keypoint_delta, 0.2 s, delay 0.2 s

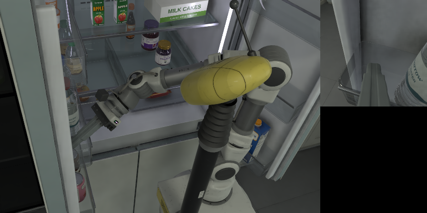R -160 754 609, -70 54 -46, -55 0 83, 0. Camera 1001, 7 70 72, 99 -10 0

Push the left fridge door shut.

R527500520498502504499502505
